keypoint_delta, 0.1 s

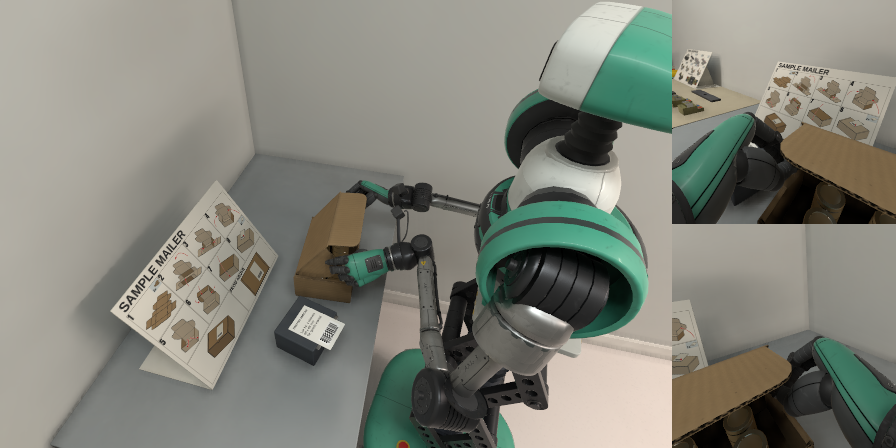R 43 729 831, -76 63 -17, -45 -31 84, 0, tips 23 40 123, 22 57 126, 6 47 123, -10 43 56, -22 42 51. L 9 728 610, -66 63 41, 70 31 64, 0, tips 24 -40 123, 25 -57 127, 6 -45 123, -10 -43 56, -22 -42 51. Base. Camera 878, 1 69 72, 100 -2 0

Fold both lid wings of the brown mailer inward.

R508531496491487496491486495t499538476i496473487m497484489r500499500l500500500 L512528499493488507493486507t498460475i492530486m498516489r500500500l500500500 B500500500
